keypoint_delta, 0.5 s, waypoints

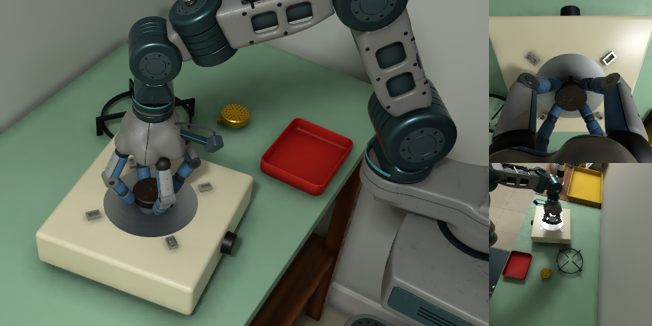R -65 805 802, 0 100 0, -91 0 -41, 51, tips 0 -35 156, 36 0 157, 0 36 157, -35 0 157. Camera 912, 7 67 74, 99 -10 0

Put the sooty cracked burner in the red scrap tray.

R513469510488500491511500511t500519492i469500485m500468484r530500486
